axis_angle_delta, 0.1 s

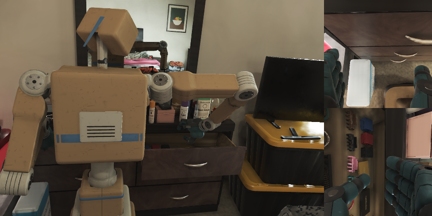R 379 -505 236, 76 27 -59, 62 -1 79, 33, tips 0 -31 180, 43 28 183, 14 28 183, -14 28 183, -43 28 183. L 349 297 160, 57 1 -82, 0 -100 -1, 156, tips 0 97 180, 43 -93 183, 14 -93 183, -14 -93 183, -43 -93 183. Camera -917 -37 868, 92 -21 -33, -20 -98 8

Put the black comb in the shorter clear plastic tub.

right position: 1.1 1.3 -1.3; rotation: -0.33 0.93 -0.14 9.1; gripper: 3.4; thumb: 0.0 -0.1 0.0; index: 0.0 -0.1 0.0; middle: 0.0 0.1 0.0; ring: 0.0 0.1 0.0; little: 0.0 0.0 0.0
left position: 0.0 0.0 0.0; rotation: -0.81 -0.36 -0.46 0.1; thumb: 0.0 0.0 0.0; index: 0.0 0.0 0.0; middle: 0.0 0.0 0.0; ring: 0.0 0.0 0.0; little: 0.0 0.0 0.0
